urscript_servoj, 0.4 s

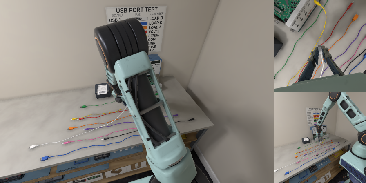R joints -24 36 -13 109 -17 26 68, 554 52 935, 24 -21 -95, -64 -77 0, 15. Torso joints 411. Base. Camera 1 115 1555, 72 -18 -67, -24 -97 0
servoj([-0.4155, 0.6199, -0.2246, 1.8974, -0.2961, 0.4620, 1.1876])
rq_move(228)
set_torso([0.411])
set_base([0.000, 0.000, 0.0000])

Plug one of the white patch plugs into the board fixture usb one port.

servoj([-0.0719, 0.6696, 0.0508, 1.7709, -0.3469, 0.4127, 0.6294])
rq_move(255)
